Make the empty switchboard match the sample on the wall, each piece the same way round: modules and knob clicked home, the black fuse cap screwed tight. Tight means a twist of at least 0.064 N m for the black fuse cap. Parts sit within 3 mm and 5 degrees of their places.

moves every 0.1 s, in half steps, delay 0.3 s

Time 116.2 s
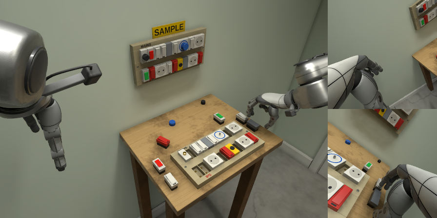C537 R587637411491599513447484583059t512513634i526588636m507588635r489544571e682552398 L447573321500600500556500417103t509510633i525388635m506387635r489387631e440557223

R502518496
R510508485
R518504475
R520502472i500499500m500499501
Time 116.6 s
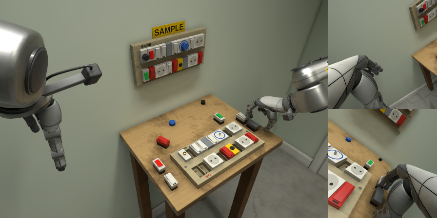C537 R586642411492599513447484584059t512513634i526588636m507588635r489544571e680554399 L447573321500600500556500417103t509510633i525388635m506387635r489387631e440558224

R519500474498500499500
R511486488492500494500i500498500m499498501
R500472504483500489500m499497500
R488470518482500488500
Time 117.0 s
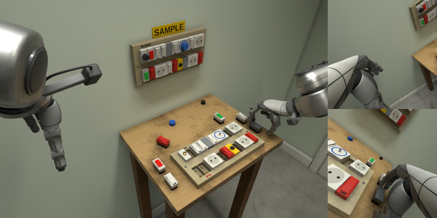C537 R589643407491599514448484584061t512513634i526589636m507590635r489544571e681554398 L447573321500600500556500417103t509510633i525388635m506387635r489387631e440558224

R482476525482500491500m500500499
R489484517489500494500i500501500
hold
hold
